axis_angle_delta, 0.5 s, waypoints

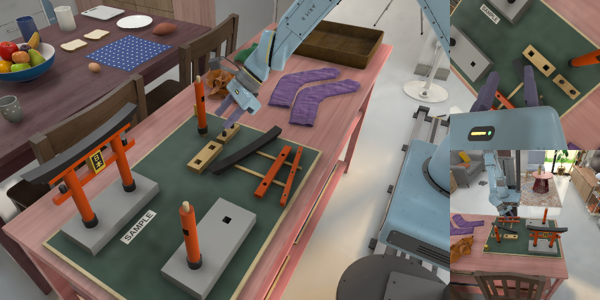R 612 175 181, 42 56 -71, 80 -60 0, 45. Base. Camera 232 748 660, 41 -63 -66, -85 -52 -3

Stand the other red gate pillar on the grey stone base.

position: 8.3 -10.4 -0.5; rotation: 0.01 0.01 -1.00 16.8
base: 0.0 0.0 0.0
